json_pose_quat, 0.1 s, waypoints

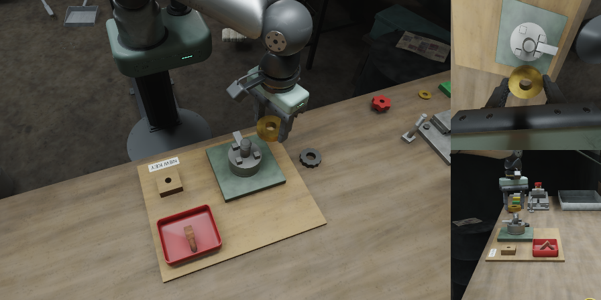R 627 179 121, 0 0 -100, -94 -34 0, 57. Camera 995 -40 622, -56 18 -81, 33 94 -2
{"arm": {"position": [0.627, 0.179, 0.121], "rotation": [0.001, -0.818, 0.576, 0.000], "gripper": 0.057}}

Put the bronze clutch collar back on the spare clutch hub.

{"arm": {"position": [0.632, 0.151, 0.131], "rotation": [0.002, -0.845, 0.535, 0.000], "gripper": 0.047}}
